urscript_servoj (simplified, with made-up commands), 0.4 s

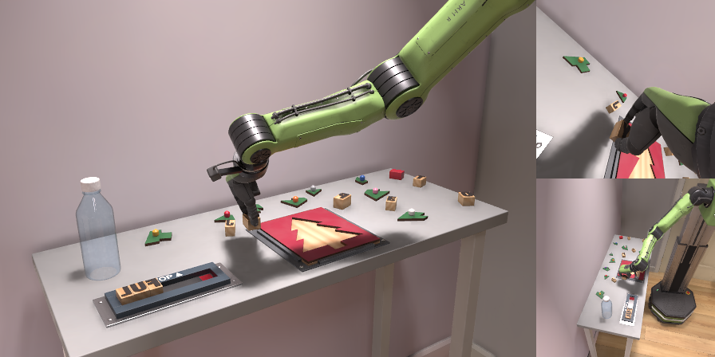R joints 10 39 67 -94 87, 353 -573 68, -23 3 -97, -25 -97 3, 18, tips 15 22 124, 15 67 126, 7 45 63, -10 43 56. Torso joints 887. Base. Camera 909 244 491, -56 -76 -33, -80 60 -3
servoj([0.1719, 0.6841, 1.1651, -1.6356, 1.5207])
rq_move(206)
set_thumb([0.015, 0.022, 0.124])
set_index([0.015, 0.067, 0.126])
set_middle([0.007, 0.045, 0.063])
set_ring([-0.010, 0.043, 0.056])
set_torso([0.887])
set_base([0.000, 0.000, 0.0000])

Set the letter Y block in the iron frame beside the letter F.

servoj([0.1651, 0.6864, 1.1752, -1.6407, 1.5241])
rq_move(247)
set_thumb([0.016, 0.035, 0.122])
set_index([0.017, 0.054, 0.123])
set_middle([0.007, 0.044, 0.063])
set_base([0.106, 0.005, 0.0879])
